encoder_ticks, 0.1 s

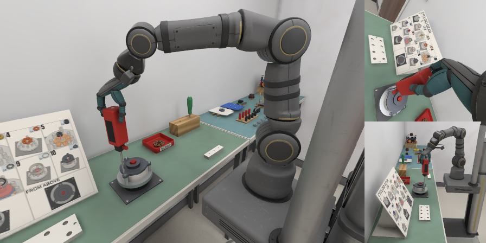R joints -28 1 21 94 -17 51 19, 380 323 282, 5 -7 -100, 82 57 0, 34, tips 26 15 104, 16 63 106, 1 60 105. Torso joints 482. Base. Camera -71 489 453, 67 -63 -39, -69 -73 -1
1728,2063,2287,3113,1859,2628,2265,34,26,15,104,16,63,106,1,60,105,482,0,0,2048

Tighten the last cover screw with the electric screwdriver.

1728,2063,2286,3113,1860,2630,2266,19,22,36,99,17,47,102,2,56,103,482,0,0,2048
